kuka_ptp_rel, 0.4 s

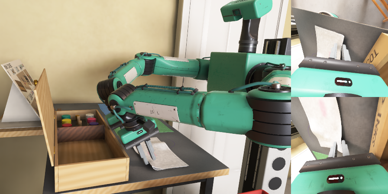R joints 94 -5 -105 64 120 -93 142, 544 112 25, -41 -10 -91, 88 21 -43, 16. L joints 86 54 -93 102 108 -97 -28, 503 279 26, -41 -10 -91, 88 21 -42, 16. Torso joints 559. Base. Camera 624 925 351, -15 -97 -20, -99 14 6

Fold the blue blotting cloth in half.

R: PTP_REL {A1 0.23, A2 -0.07, A3 0.24, A4 -0.28, A5 0.11, A6 -0.40, A7 -0.08}
L: PTP_REL {A1 0.28, A2 0.05, A3 0.20, A4 -0.12, A5 0.24, A6 -0.42, A7 -0.05}
